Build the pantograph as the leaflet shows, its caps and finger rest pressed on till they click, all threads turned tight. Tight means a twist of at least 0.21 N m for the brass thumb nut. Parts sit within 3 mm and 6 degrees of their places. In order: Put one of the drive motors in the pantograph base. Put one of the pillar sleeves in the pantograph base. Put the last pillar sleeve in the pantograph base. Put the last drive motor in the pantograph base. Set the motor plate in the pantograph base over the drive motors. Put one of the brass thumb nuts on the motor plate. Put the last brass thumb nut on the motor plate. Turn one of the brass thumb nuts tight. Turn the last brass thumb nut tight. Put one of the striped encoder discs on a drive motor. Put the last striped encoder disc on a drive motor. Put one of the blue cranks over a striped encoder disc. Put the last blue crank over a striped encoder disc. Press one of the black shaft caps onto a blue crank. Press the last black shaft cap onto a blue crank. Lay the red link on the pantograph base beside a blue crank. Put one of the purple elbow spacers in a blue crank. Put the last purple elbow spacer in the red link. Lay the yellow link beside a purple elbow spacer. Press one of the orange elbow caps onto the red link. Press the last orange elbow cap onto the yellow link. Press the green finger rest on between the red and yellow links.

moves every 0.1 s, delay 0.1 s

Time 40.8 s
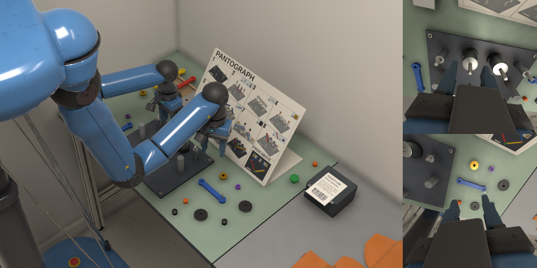C546 R511800521500600500595500469046e452765472 L475818577500600500567500425048e399758551

L509475543500499501500
L510481548500498501500
L510483549
L510483549500499500500
L509482549
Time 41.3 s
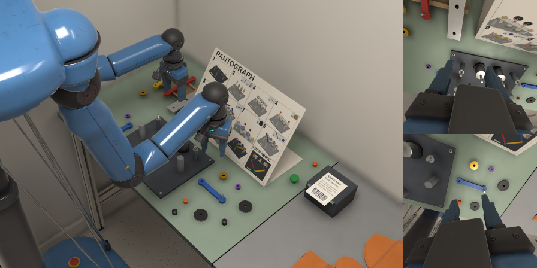C546 R511800522500600500595500469046e452765472 L480806601500600500569500427065e411748565

L508483544500498500500
L507486537
L506489528
L504493518
L502496510
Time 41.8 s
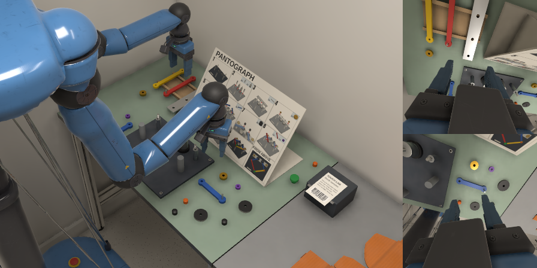C546 R511800522500600500595500469046e452765472 L484798622500600499570500429065e419736577

hold
hold
hold
hold
hold
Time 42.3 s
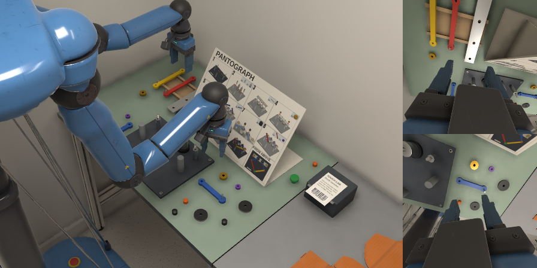C546 R511800521500600500595500469046e452765472 L484798623500600500570500429065e419735578

L500501499
hold
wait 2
B502500500
B508500500
B515500500
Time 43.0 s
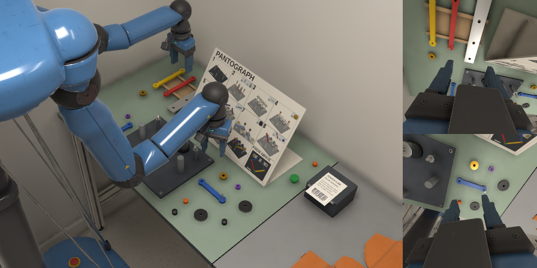C546 R512800522500600500595500469046e453765473 L485797624500600500570500429065e420735579

B521500500
L502502503500500500500 B523500500
L502502502 B521500500
B515500500
B507500500
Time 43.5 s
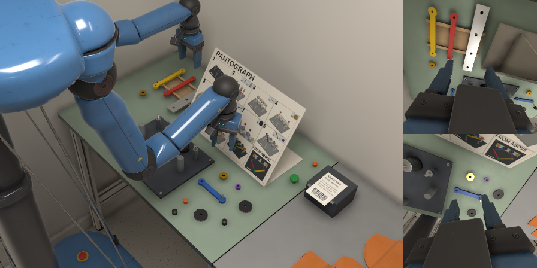C546 R521801530500600500595500469046e461765481 L494799632500600500570500429065e428735586

hold
hold
hold
hold
hold
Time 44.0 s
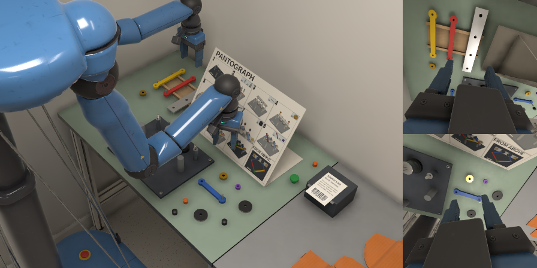C546 R520800529500600500595500469046e461764481 L493797631500600500570500429065e428735586

hold
hold
hold
hold
R500502500 L499502499
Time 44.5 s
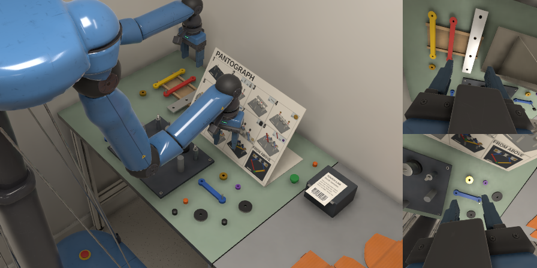C546 R521800530500600500595500469046e461764481 L494798632500600500570500429065e428735586

R500508500e500508500 L500508500e500508500
R500515500e500516500 L501515501e500516500
R500520500e500521500 L501521501e500520500
R500524500e500521500 L500525500e500520500
R500524500e499520499 L499524499e500520500
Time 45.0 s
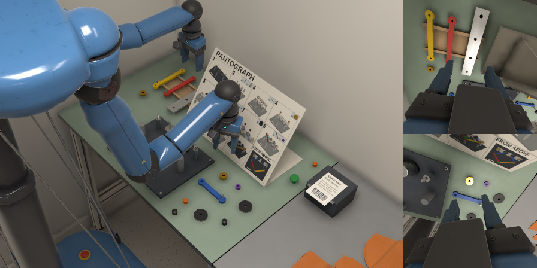C546 R521808530500600500595500469046e461773481 L494806632500600500570500429065e428744586

R500521500e500519500 L500520500e500519500
R500519500e500520500 L500518500e500519500
R500519500e500520500 L500518500e500520500
R500520500e500520500 L500520500e500520500
R500519500e500520500 L500519500e500520500
